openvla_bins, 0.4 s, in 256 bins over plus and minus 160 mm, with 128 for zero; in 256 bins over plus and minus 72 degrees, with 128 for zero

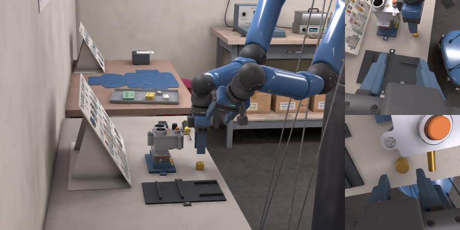R 95 113 1886, -2 95 30, -10 -30 95, 44. L 140 3 1655, -33 48 81, 94 21 26, 50. Base. Camera 746, 2 -95 -30

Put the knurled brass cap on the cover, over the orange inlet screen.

129 132 128 128 125 127 120 128 128 128 128 128 128 136 128 128 128
